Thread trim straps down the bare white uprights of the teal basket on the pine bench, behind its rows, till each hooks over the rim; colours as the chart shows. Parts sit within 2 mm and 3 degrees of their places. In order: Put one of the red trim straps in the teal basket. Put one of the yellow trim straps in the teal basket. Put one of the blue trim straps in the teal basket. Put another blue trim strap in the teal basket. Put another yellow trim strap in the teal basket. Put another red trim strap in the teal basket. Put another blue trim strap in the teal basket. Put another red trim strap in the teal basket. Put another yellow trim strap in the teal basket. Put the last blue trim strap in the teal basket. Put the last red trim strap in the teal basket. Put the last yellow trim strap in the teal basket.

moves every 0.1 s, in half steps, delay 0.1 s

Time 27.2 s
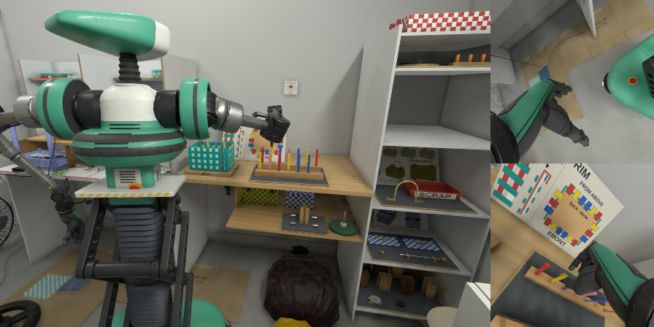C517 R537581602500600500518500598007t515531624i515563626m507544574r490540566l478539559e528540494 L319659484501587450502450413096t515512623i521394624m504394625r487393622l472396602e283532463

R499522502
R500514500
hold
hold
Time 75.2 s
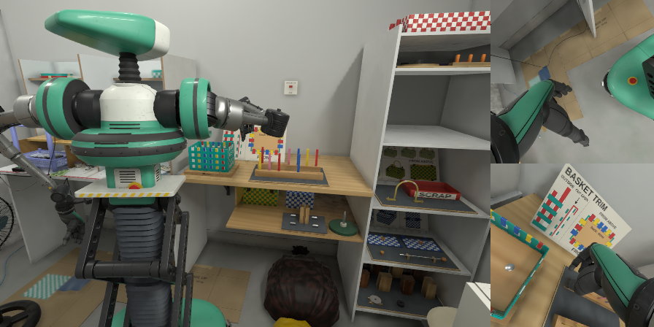C517 R500571599500600502521498598007t515531624i516562625m506543574r490540566l479539560e528535496 L320659484501587450502450413096t515512623i521394624m504394625r487393622l472396602e283532463

R599508522498498499500
R583520517500498500500
R558528512500498500500
R531530507
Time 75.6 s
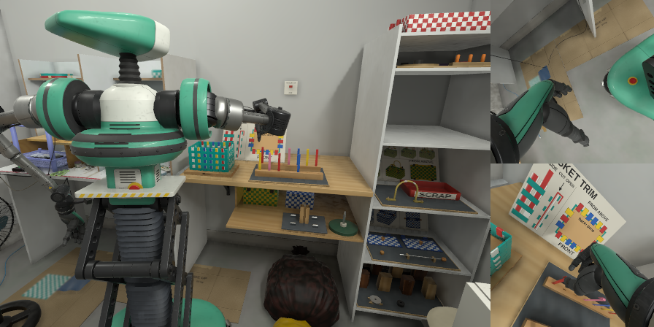C517 R521574604500600500519500598007t515531624i516562625m506543574r490540566l479539560e528534495 L320659484501587450502450413096t515512623i521394624m504394625r487393622l472396602e283532463

R510522503
R502512501
hold
hold
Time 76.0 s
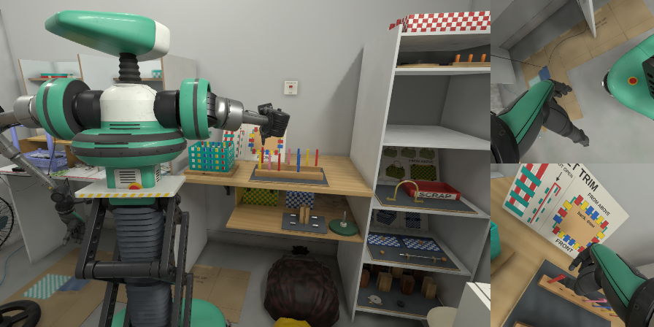C517 R526579605500600500518500598007t515531624i516562625m506543574r490540566l479539560e528535496 L319659484501587450502450413096t515512623i521394624m504394625r487393622l472396602e283532463

hold
hold
R496504495
R491512492500498500500
R493522496
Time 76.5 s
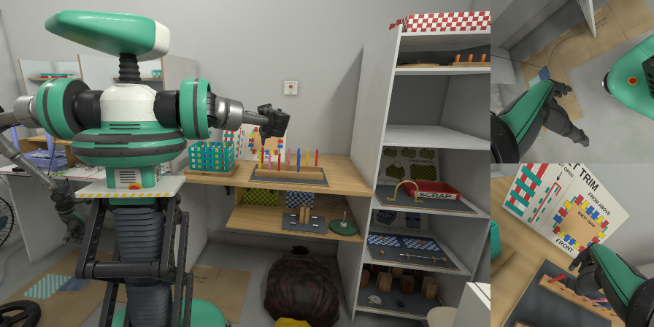C517 R525579604500600500518500598007t515531624i516562625m506543574r490540566l479539560e528535496 L319659484501587450502450413096t515512623i521394624m504394625r487393622l472396602e283532463

R497526498
R500522500
R500514500
hold
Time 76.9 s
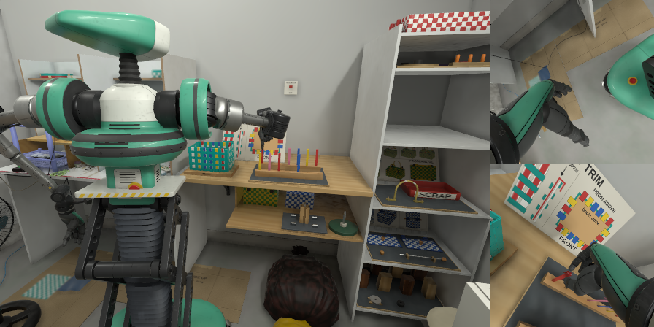C517 R524584604500600500517500598007t515531624i516562625m506543574r490540566l479539560e528537495 L320659484501587450502450413096t515512623i521394624m504394625r487393622l472396602e283532463

hold
Rt500502500i500499500
R500500500t500504500i500497500
hold
Rt500504500i500497500
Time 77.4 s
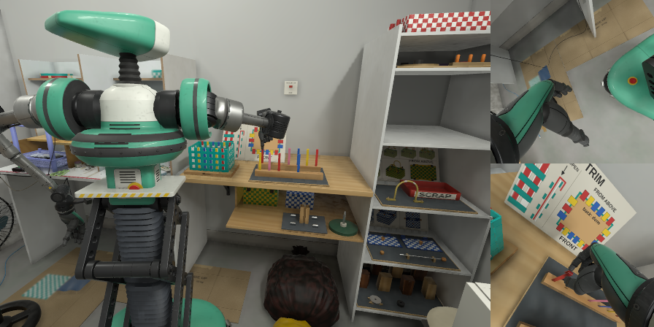C517 R524585604500600500517500598003t515533624i516560625m506543574r490540566l479539560e528537495 L319659484501587450502450413096t515512623i521394624m504394625r487393622l472396602e283532463

Rt500503500i500497500
Rt500503500i500497500
Rt499503500i500496500
Rt500504500
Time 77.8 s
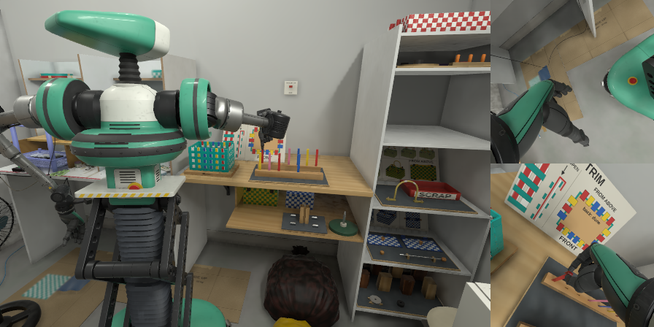C517 R524585604500600500517500598000t515537624i516557625m506544574r490540566l479539560e528537495 L320659484501587450502450413096t515512623i521394624m504394625r487393622l472396602e283532463

Rt500502499
Rt501506497i501494497m500500498r500500498l500501498
Rt501510496i502489496m500500497r500500497l500500497
Ri502491496m500500497l501500497
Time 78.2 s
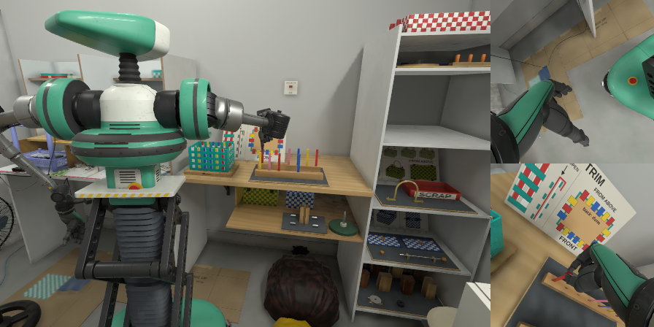C517 R524585604500600500517500598000t515537624i516556625m506544573r490540565l479539558e528537495 L319659484501587450502450413096t515512623i521394624m504394625r487393622l472396602e283532463

Rm500500497r500500497l501500497
Rm500500497r500500497
Rm500500497l500500498
Rm500500497r500500497l500500498
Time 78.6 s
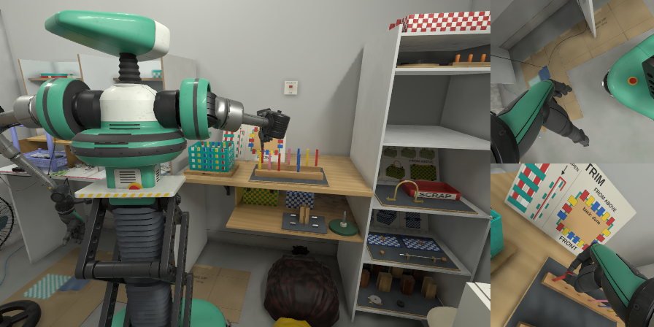C517 R524585604500600500517500598000t515538624i517555625m506544570r490540562l479539555e528537495 L320659484501587450502450413096t515512623i521394624m504394625r487393622l472396602e283532463

hold
R500494500t502510497m500500497r500501497l500501498
R500472500
R500446500m500500497l500501498
R500422500i501491497m500501498r499501498
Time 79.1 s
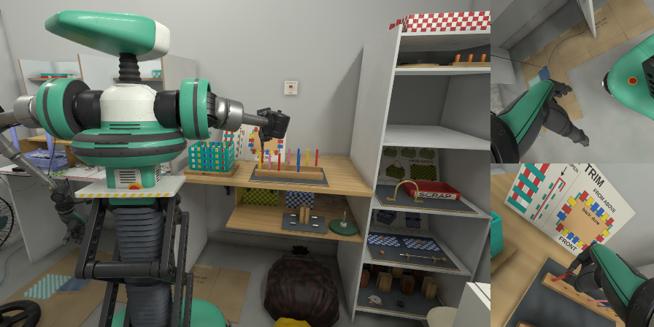C517 R524583604500600500518500598000t515538624i517556625m506544565r491541558l479540552e528536495 L320659484501587450502450413096t515512623i521394624m504394625r487393622l472396602e283532463

R500404500500502500500
R497396498
R490396497500502500500t501509497m500500499r500502499l500501500e498468511
R473402495
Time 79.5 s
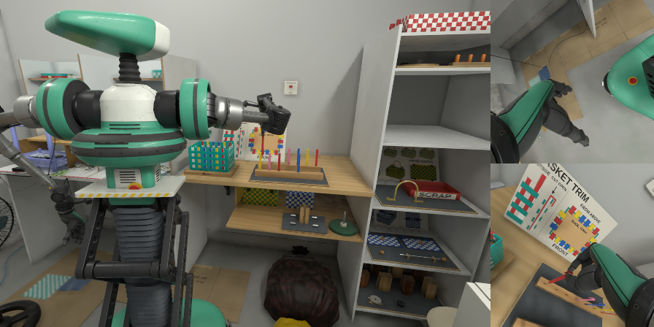C517 R524563603500600501518499598000t516539624i516556625m506545563r490542556l479541551e528532496 L319659484501587450502450413096t515512623i521394624m504394625r487393622l472396602e283532463

R452414490500502500500
R426440483500502500500
R408460482
R399482481500502500500
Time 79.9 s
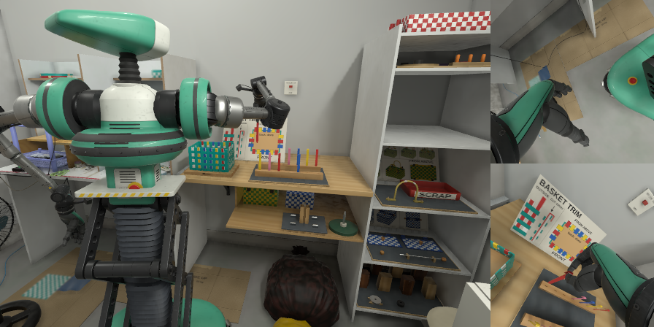C517 R517547602500600501520499598000t515539624i516556625m506545563r490543556l478542551e527527499 L320660484501587450502450413096t515512623i521394624m504394625r487393622l472396602e283532463

R397494480500504500500
R397500477
R396500479502502501500e484500523
R396500479
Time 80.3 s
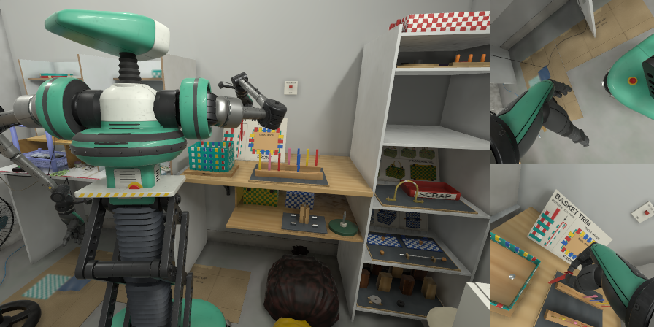C517 R492543597500600502522498598000t515539624i516556625m506545563r490543556l478542551e525528503 L320659484501587450502450413096t515512623i521394624m504394625r487393622l472396602e283532463

R396500479500502500500
R396500479500502500500
R396500479500502500500
R396500479500502500500
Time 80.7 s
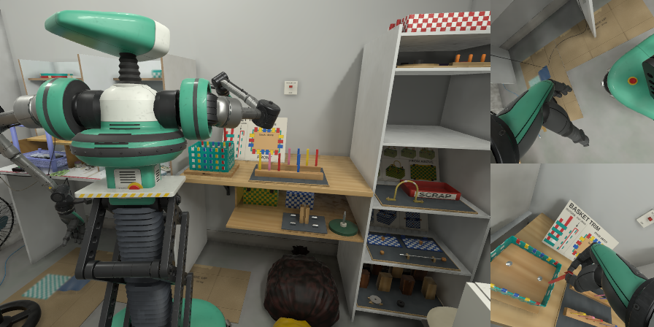C517 R470543593500600503524497597000t515539624i516556625m506545563r490543556l478542551e519529510 L319659484501587450502450413096t515512623i521394624m504394625r487393622l472396602e283532463

R396500479500502500500
R396500479500502500500
R399500478e440494541
R409504480502502501500
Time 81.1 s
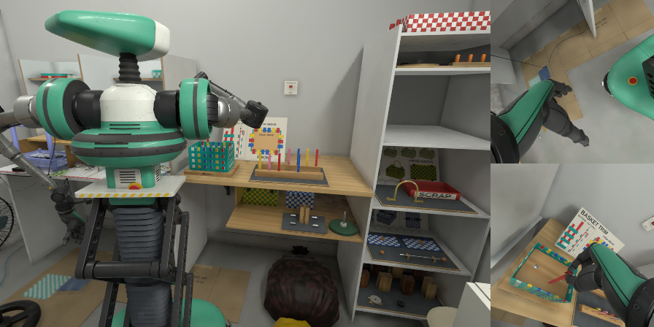C517 R450543589501600503525496597000t515539624i516556625m506545563r490543556l478542551e507530520 L319659484501587450502450413096t515512623i521394624m504394625r487393622l472396602e283532463

R423510484
R448516490
R471518494
R489512498
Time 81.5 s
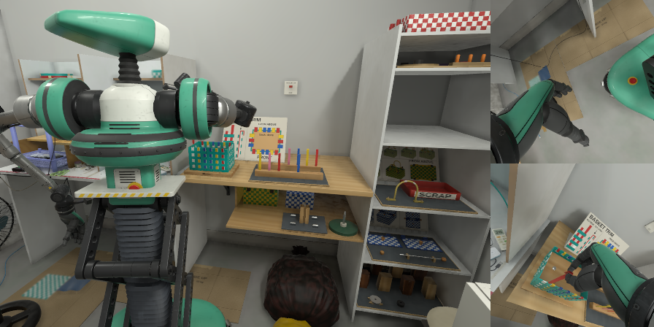C517 R430545585501600504526496596000t515539624i516556625m506545563r490543556l478542551e496530526 L319660484501587450502450413096t515512623i521394624m504394625r487393622l472396602e283532463

R498504499500500500500t502509497
hold
hold
hold
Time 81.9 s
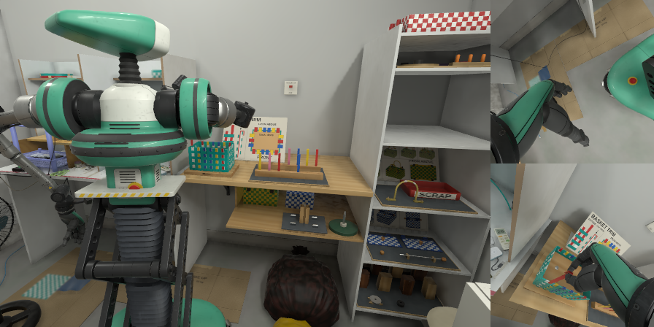C517 R429547585501600504526496596000t516539624i516556625m506545563r490543556l478542551e495531526 L320659484501587450502450413096t515512623i521394624m504394625r487393622l472396602e283532463

R498508499501502498500
R498516499
R500520500
R501518503
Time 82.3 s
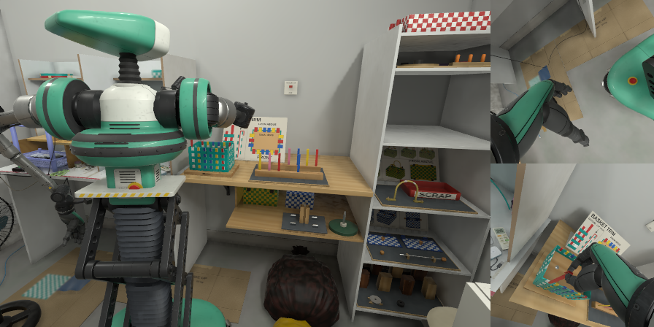C517 R429549584501600505527495596000t516539624i516556625m506545563r490543556l478542551e495532526 L319659484501587450502450413096t515512623i521394624m504394625r487393622l472396602e283532463

R501516505
R503512511
R503510511
R502510508
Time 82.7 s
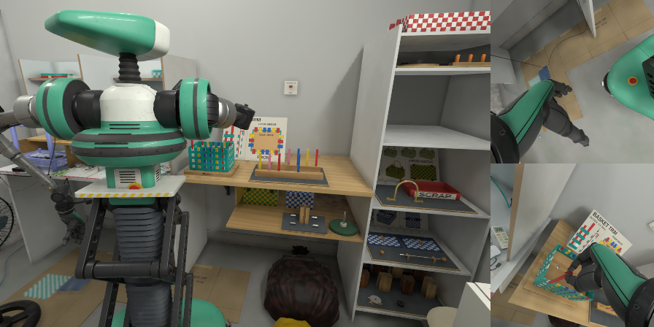C517 R429552586502600505527495596000t516539624i516556625m506545563r490543556l478542551e495533526 L319659484501587450502450413096t515512623i521394624m504394625r487393622l472396602e283532463

R500516504
R500524500
R500538496
R500548493e510516492
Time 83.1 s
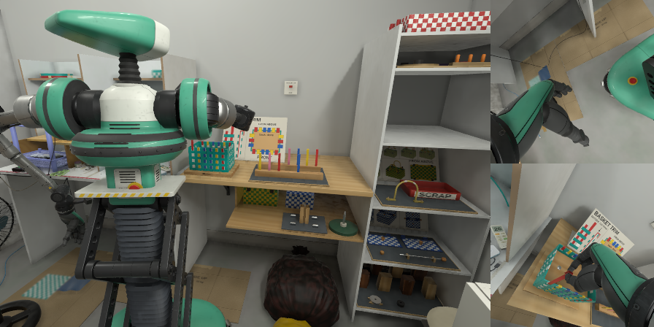C517 R429556587502600505527495596000t516539624i516556625m506545563r490543556l478542551e496535525 L319659484501587450502450413096t515512623i521394624m504394625r487393622l472396602e283532463

R500558496e508518491
R500564500e506524490
R499562502e503524490
R501556503
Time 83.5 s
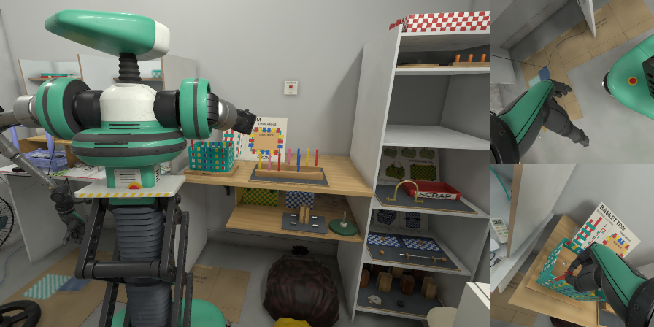C517 R429568586502600505527495596000t516539624i516556625m506545563r490543556l478542551e497539523 L319659484501587450502450413096t515512623i521394624m504394625r487393622l472396602e283532463

R502546501
R502538501
R501530503
R501522503
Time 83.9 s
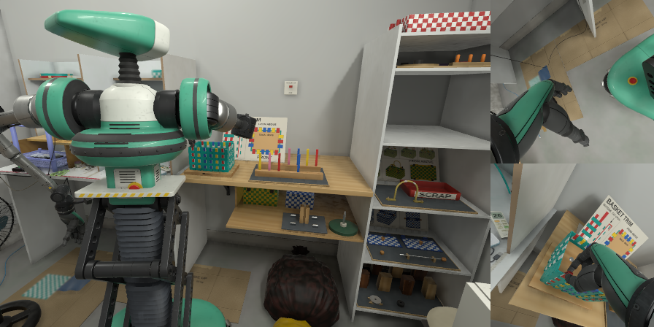C517 R429579586502600505527495596000t516538624i517556625m506545563r490543556l478542551e498544521 L319659484501587450502450413096t515512623i521394624m504394625r487393622l472396602e283532463

R501514503
R501510505
hold
hold
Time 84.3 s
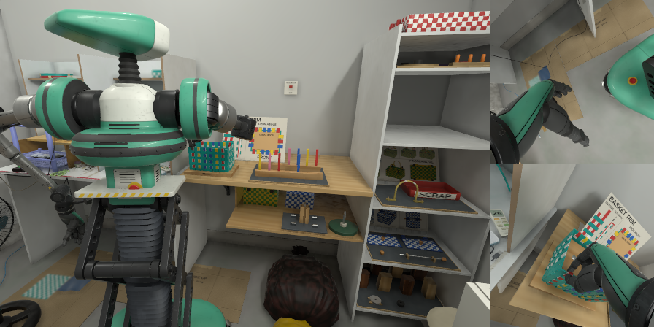C517 R429582587501600505527495596000t515537624i517554625m506545563r490543556l478542551e498545521 L319659484501587450502450413096t515512623i521394624m504394625r487393622l472396602e283532463

hold
Rt501505499i500496499
Rt500501500i500501500
Rt500499500
Rt500499500i500502500
Rt501499499i500503500
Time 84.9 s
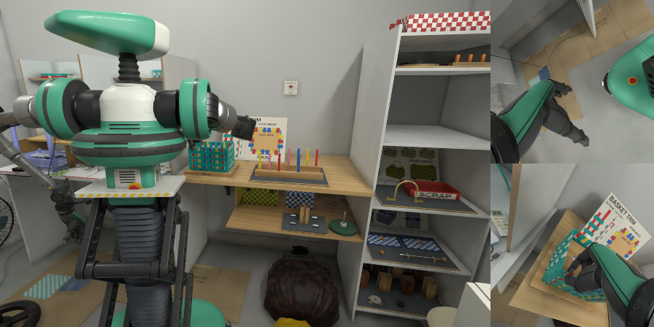C517 R429582587502600505527495596000t515535625i517555625m506545563r490543556l478542551e498545521 L319660484501587450502450413096t515512623i521394624m504394625r487393622l472396602e283532463

Rt501499499i500504500
Rt501499499
hold
hold
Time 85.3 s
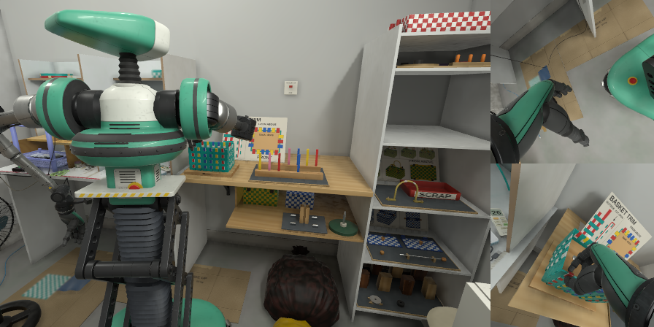C517 R429583587502600505527495596004t516533624i517558624m506545563r490543556l478542551e498545521 L320659484501587450502450413096t515512623i521394624m504394625r487393622l472396602e283532463

hold
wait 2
R501486498
R503464499
R523450497502500501500t499500501i499501501m500499504r500498504l501498502
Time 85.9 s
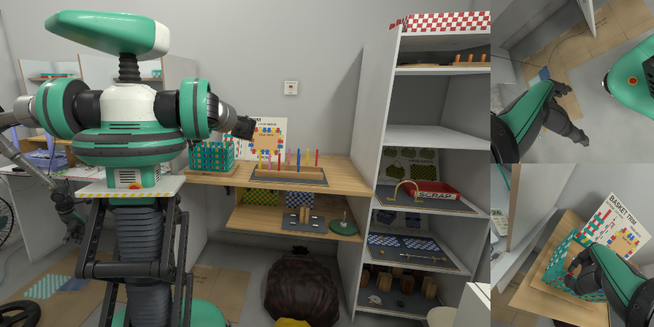C517 R429582587502600505527495596004t516533624i517559624m506545563r490543556l478542551e498545521 L319659484501587450502450413096t515512623i521394624m504394625r487393622l472396602e283532463

R556450492501500503500t499499501i499502501r500499503l501497503e552476480
R587462487500498504500i499502501m500499508r500498507l500498505e576476459
R604482483499498506500r500500504e587482441
R612496481499498506500r500500504l500500502e588484427
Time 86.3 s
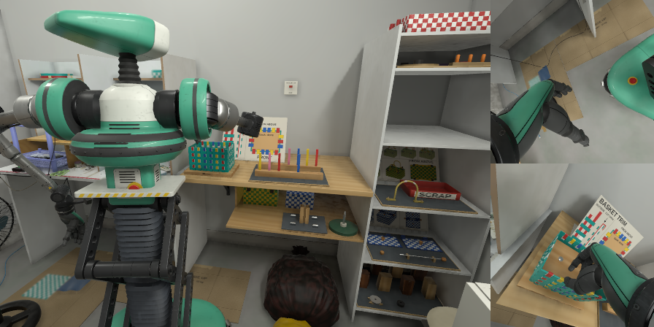C517 R440572586500600506527495596005t515532624i516561626m506543567r490542560l479539554e507540517 L319660484501587450502450413096t515512623i521394624m504394625r487393622l472396602e283532463

R614500482499498506500i500501500m500500502r500500502l501500502e584480420
R611498483500498504500m500500502r500500502e577474415
R612498481500498504500m500500502r500500502e567466412
R612500481499496506500m500500502l500500502
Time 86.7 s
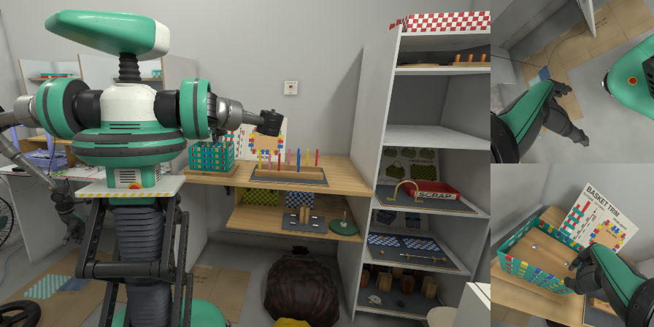C517 R461571582495600505526496597006t515532625i516562626m506543572r490541564l479539557e525536500 L320659484501587450502450413096t515512623i521394624m504394625r487393622l472396602e283532463

R611500483500496507500r500499501
R611500483501498505500
R611498483500498504500r500499501
R612500481499498506500
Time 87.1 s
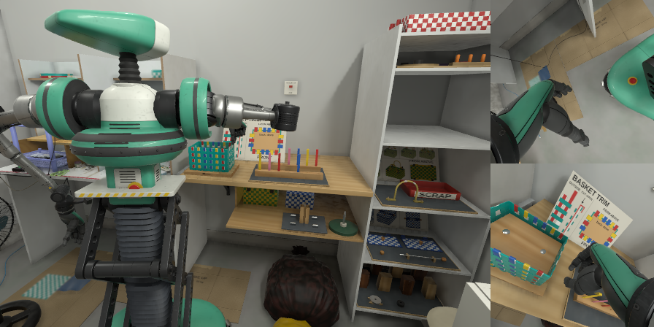C517 R488571578491599506523497597006t515531625i516563626m506543574r490541565l479539559e536527481 L320659484501587450502450413096t515512623i521394624m504394625r487393622l472396602e283532463

R614500482500498507500
R613500484501498505500
R611498483500498504500
R612500481499498506500
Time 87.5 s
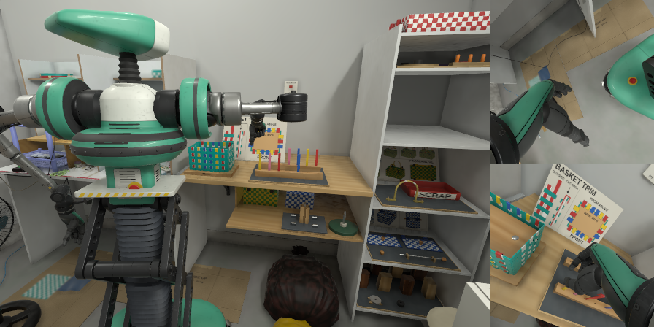C517 R509571575487599505522498598006t515531625i516563626m506543574r490540566l479539559e539518466 L319660484501587450502450413096t515512623i521394624m504394625r487393622l472396602e283532463

R614500482499498506500
R613500484501498505500
R611500483501498505500e500500488
R611500483500498504500e501512498
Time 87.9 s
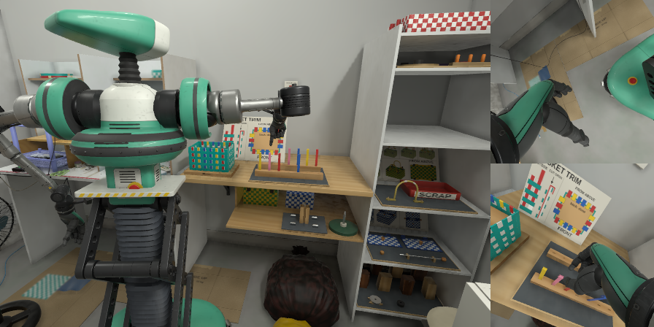C517 R536571570482598505520499598006t515531625i516563626m506543574r490540566l479539559e539513460 L319659484501587450502450413096t515512623i521394624m504394625r487393622l472396602e283532463

R611502483500498504500
R603508485500498504500
R588520485500498504500
R563526489501498503500
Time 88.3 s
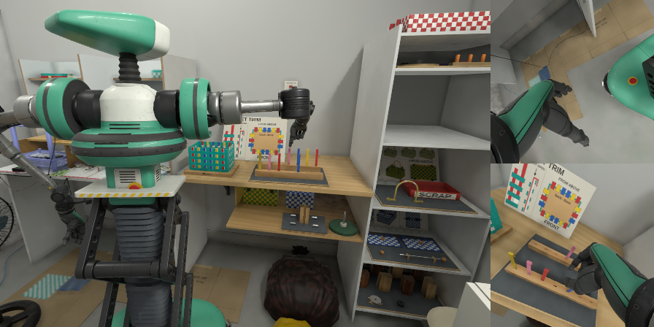C517 R559572566477597505519500598006t515531625i516563626m506543574r490540566l479539559e539516462 L320659484501587450502450413096t515512623i521394624m504394625r487393622l472396602e283532463

R535530493
R514522497
R504510500
hold
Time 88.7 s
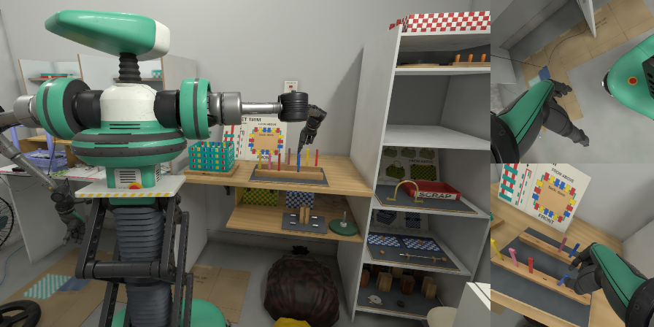C517 R568577565476597505518500598006t515531625i516563626m506543574r490540566l479539559e539518465 L320659484501587450502450413096t515512623i521394624m504394625r487393622l472396602e283532463

hold
hold
hold
R502512501
R505524503
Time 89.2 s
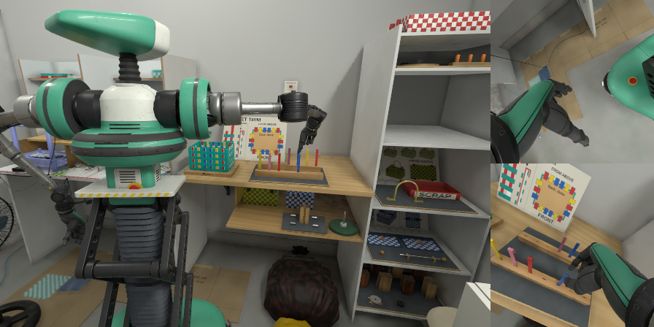C517 R569578565476597505518499598006t515531625i516563626m506543574r490540566l479539559e539519466 L320659484501587450502450413096t515512623i521394624m504394625r487393622l472396602e283532463

R503532502
R502530501
R500522500
R498514499
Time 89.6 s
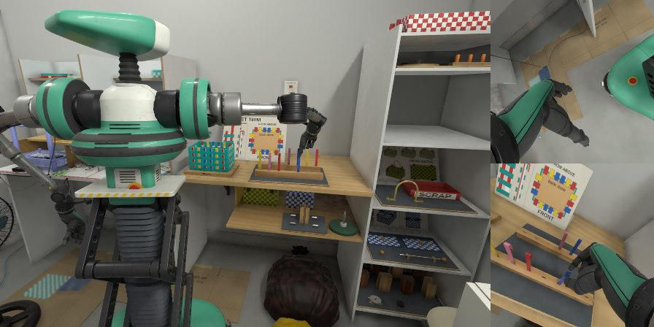C517 R569584565476597505518500598006t515531625i516563626m506543574r490540566l479539559e539520467 L320659484501587450502450413096t515512623i521394624m504394625r487393622l472396602e283532463

hold
hold
hold
Rt500505500i500494500
R500500500
